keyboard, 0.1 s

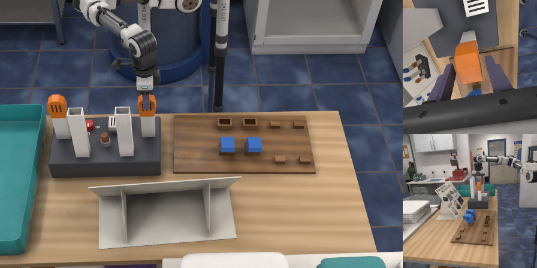R -135 1292 1248, 1 100 -1, -6 1 100, 48. Base. Camera 1541, 2 76 65, 100 -3 0

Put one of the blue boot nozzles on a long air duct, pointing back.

> d1 r17 e1
